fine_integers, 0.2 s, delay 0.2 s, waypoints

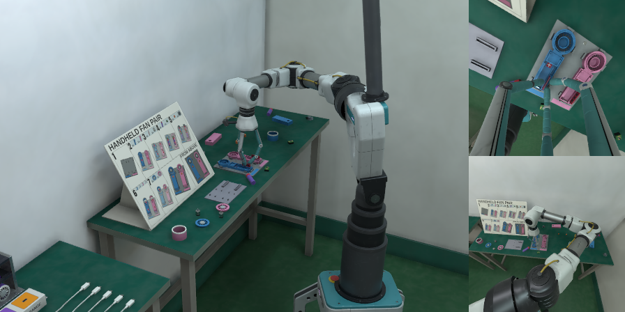R 431 -278 37, 0 0 -100, -51 -86 0, 13, tips 0 -13 200, 11 7 200, -11 7 200. Base. Camera 551 1823 1097, -3 -90 -44, -100 3 0
43147,-27812,3666,30296,-8310,29,1326,0,-1310,19997,1134,680,19962,-1082,676,19963,0,0,0

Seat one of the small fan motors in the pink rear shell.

43136,-27814,3932,30274,-8255,43,1352,0,-1298,19997,1182,665,19999,-1078,705,19958,-8,-8,8
